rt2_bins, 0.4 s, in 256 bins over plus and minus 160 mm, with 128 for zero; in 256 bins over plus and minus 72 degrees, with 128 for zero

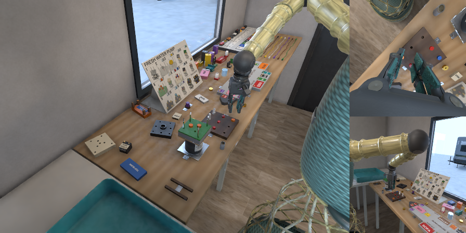R 485 -215 131, 0 0 -100, 89 46 0, 28. Base. Camera 284 644 744, 41 -66 -63, -85 -53 0

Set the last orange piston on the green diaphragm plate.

0 122 110 77 128 128 155 192 128 128 128
